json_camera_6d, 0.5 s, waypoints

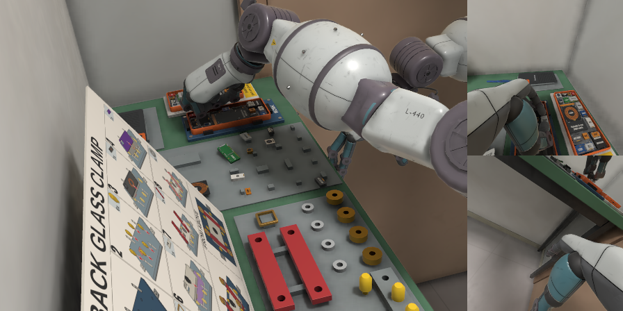R 308 22 1262, 21 81 54, -98 20 8, 119, tips 21 -14 152, 30 130 154, 6 130 154. L -41 -100 1153, 6 41 91, 93 -35 10, 6, tips 24 -39 133, 27 -75 135, 9 -55 83. Base. Camera 1407, -11 -84 -54
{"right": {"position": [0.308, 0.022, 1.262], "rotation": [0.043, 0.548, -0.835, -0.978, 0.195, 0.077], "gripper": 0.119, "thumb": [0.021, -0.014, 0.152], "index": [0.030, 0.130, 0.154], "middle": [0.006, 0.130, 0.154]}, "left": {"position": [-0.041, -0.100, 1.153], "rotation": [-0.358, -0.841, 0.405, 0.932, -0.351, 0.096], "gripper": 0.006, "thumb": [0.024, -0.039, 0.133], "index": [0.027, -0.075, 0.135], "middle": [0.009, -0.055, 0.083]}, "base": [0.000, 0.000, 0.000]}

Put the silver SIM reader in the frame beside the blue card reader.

{"right": {"position": [0.308, 0.022, 1.262], "rotation": [0.043, 0.548, -0.835, -0.978, 0.195, 0.077], "gripper": 0.119, "thumb": [0.021, -0.014, 0.152], "index": [0.030, 0.130, 0.154], "middle": [0.006, 0.130, 0.155]}, "left": {"position": [-0.040, -0.091, 1.158], "rotation": [-0.358, -0.842, 0.404, 0.932, -0.350, 0.098], "gripper": 0.000, "thumb": [0.024, -0.041, 0.132], "index": [0.027, -0.072, 0.134], "middle": [0.009, -0.055, 0.083]}, "base": [0.000, 0.000, 0.000]}
